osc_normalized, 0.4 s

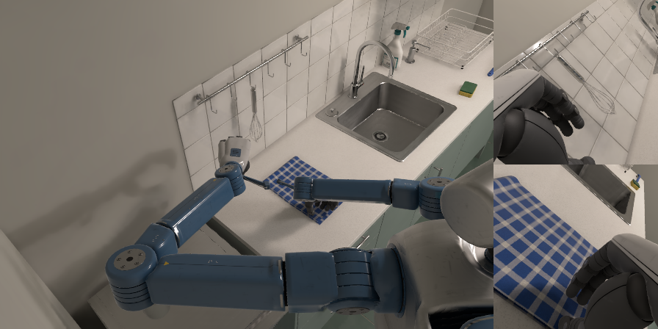R 725 229 32, 0 0 -100, 77 -64 0, 29, tips 21 41 176, 30 91 178, 6 91 178, -17 92 173, -39 95 155. L 721 515 324, 51 7 -86, -86 13 -50, 45, tips 22 -33 176, 30 -100 178, 6 -100 178, -18 -100 173, -39 -103 155. Camera -367 419 1425, 70 5 -72, 1 -100 -6

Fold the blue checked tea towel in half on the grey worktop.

[0.001, -0.004, -0.014, 0.000, 0.000, 0.000, 0.58, 0.000, 0.000, 0.000, 0.000, 0.000, 0.000, 0.000, 0.000, 0.000, 0.000, 0.000, 0.000, 0.000, 0.000, 0.000, 0.000, 0.000, 0.000, 0.000, 0.000, 0.000, 0.34, 0.000, 0.000, 0.000, 0.000, 0.000, 0.000, 0.000, 0.000, 0.000, 0.000, 0.000, 0.000, 0.000, 0.000, 0.000]
